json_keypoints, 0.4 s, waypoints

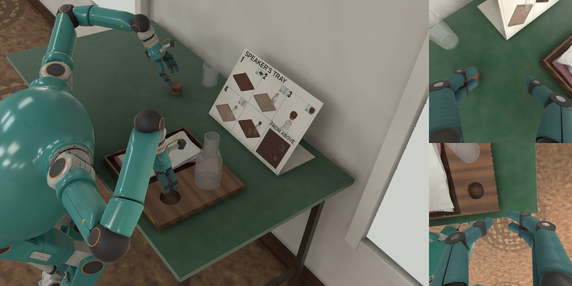R 309 -351 218, 20 4 -98, 16 -99 -1, 26, tips 0 -22 146, 12 21 147, -12 21 147. L 542 275 145, 45 -27 -85, -48 -88 2, 79, tips 0 49 145, 12 -47 146, -12 -48 146. Base. Camera -20 -1290 1208, 34 69 -64, 92 -38 9
{"right": {"points": [284.5, -355.8, 335.3, 304.9, -327.9, 218.1, 312.4, -373.2, 217.6], "thumb": [0.0, -21.9, 145.8], "index": [11.5, 21.2, 146.8], "middle": [-11.5, 21.1, 146.6]}, "left": {"points": [487.8, 306.7, 247.1, 518.5, 231.1, 146.2, 565.7, 318.2, 143.9], "thumb": [0.0, 48.6, 145.2], "index": [11.5, -47.5, 146.4], "middle": [-11.5, -47.7, 146.4]}, "base": [0.0, 0.0, 0.000]}

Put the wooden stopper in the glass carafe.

{"right": {"points": [284.2, -355.7, 335.2, 304.6, -327.8, 218.0, 312.1, -373.3, 217.5], "thumb": [0.0, -22.3, 145.8], "index": [11.5, 21.8, 146.6], "middle": [-11.5, 21.6, 146.4]}, "left": {"points": [491.4, 378.3, 222.3, 534.7, 314.4, 117.8, 561.4, 410.5, 117.6], "thumb": [0.0, 48.9, 145.2], "index": [11.5, -47.9, 146.3], "middle": [-11.5, -48.3, 146.4]}, "base": [-0.1, -0.1, 0.000]}
